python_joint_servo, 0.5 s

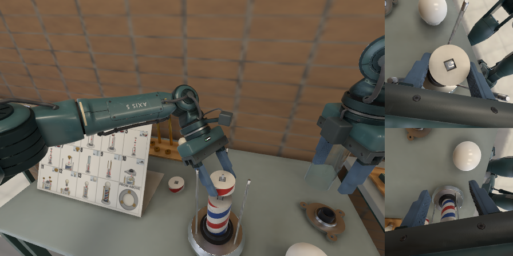R joints -2 140 5 125 -45 66 123, 330 -310 290, -1 0 -100, -100 9 1, 64. L joints 96 2 -98 68 -42 80 95, 397 -119 215, -52 -37 -77, -59 81 0, 58. Torso joints 315. Base. Head -8 32. Camera 118 -12 545, 84 -12 -53, -14 -99 0
right.servo_j([-0.028, 2.442, 0.090, 2.176, -0.782, 1.153, 2.144])
right.gripper.move(0.064)
left.servo_j([1.667, 0.038, -1.705, 1.182, -0.741, 1.390, 1.666])
left.gripper.move(0.058)
torso.move(0.315)
base.move(0.000, 0.000, 0.000)
head.move(-0.136, 0.559)

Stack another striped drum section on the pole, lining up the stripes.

left.servo_j([1.540, 0.044, -1.679, 1.100, -0.686, 1.416, 1.558])
left.gripper.move(0.056)
